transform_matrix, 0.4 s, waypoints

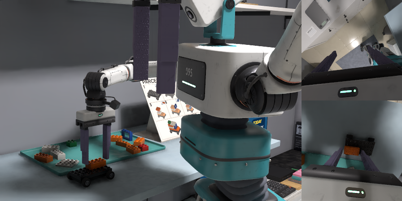R 360 -291 64, 1 0 -100, 87 49 0, 74. L 372 427 428, 0 0 -100, 0 -100 0, 128. Base. Camera 537 1010 507, -26 -95 -18, -96 27 2
right matrix: -0.489 0.872 0.006 0.360 0.872 0.489 -0.001 -0.291 -0.003 0.005 -1.000 0.064; gripper: 0.074
left matrix: 1.000 0.002 0.001 0.372 0.002 -1.000 0.000 0.427 0.001 0.000 -1.000 0.428; gripper: 0.128
base: 0.000 0.000 0.000

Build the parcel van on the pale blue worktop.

right matrix: -0.108 0.994 0.001 0.313 0.994 0.108 -0.001 -0.346 -0.001 0.001 -1.000 0.101; gripper: 0.076
left matrix: 1.000 0.002 0.001 0.372 0.002 -1.000 -0.001 0.427 0.001 0.001 -1.000 0.428
